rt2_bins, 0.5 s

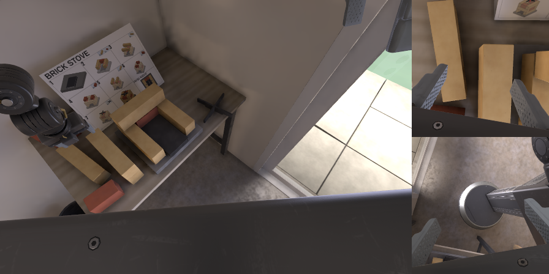R 320 -214 1363, -41 -20 -89, -90 25 35, 110. L 454 400 926, 27 17 -95, 54 -84 0, 83. Base. Camera 115 -5 1497, 47 -4 -88, -8 -100 0

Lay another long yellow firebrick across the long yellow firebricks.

0 128 128 128 128 128 128 0 97 156 95 128 128 187 63 128 128 128
